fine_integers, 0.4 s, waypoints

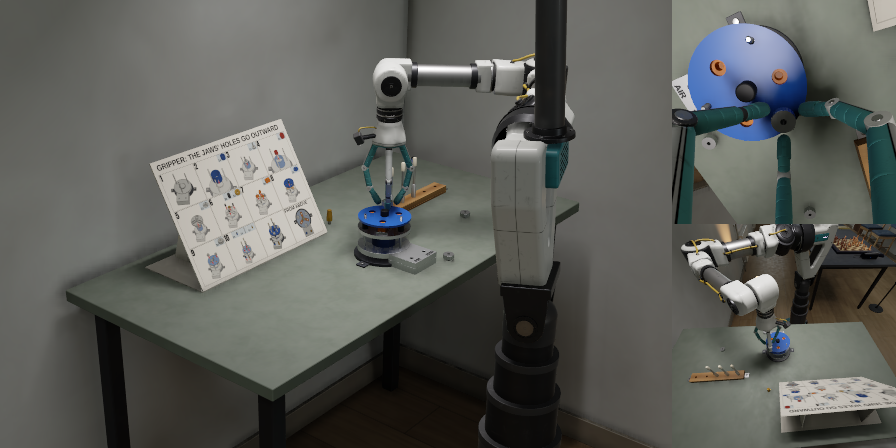R 409 -440 115, 0 0 -100, 30 -96 0, 34, tips 0 -23 199, 20 12 200, -21 12 200. Base. Camera -204 1749 1043, 29 -87 -40, -95 -32 1
40905,-43969,11533,-31057,-4706,51,3446,0,-2341,19920,2029,1235,19980,-2057,1184,19964,0,0,0

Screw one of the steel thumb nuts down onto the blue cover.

40934,-43964,11573,-25255,-18667,47,3487,0,-2346,19917,2024,1266,19977,-2050,1171,19969,0,-2,0
